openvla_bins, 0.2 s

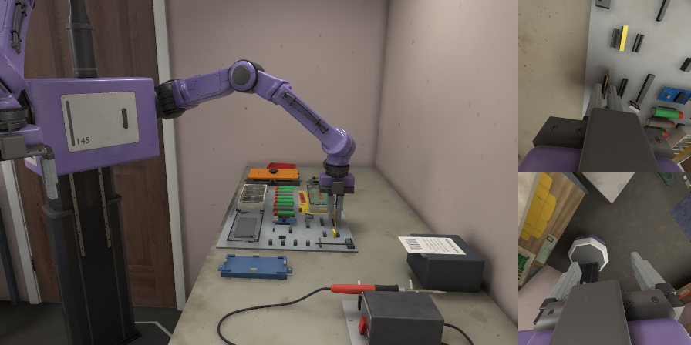R -417 45 624, 1 96 27, -70 20 -69, 94. L 221 123 1056, 0 96 27, -100 -2 8, 13. Base. Camera 439, -1 -96 -27

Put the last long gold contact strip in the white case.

128 128 128 128 128 128 255 128 128 128 128 128 128 28 128 128 128
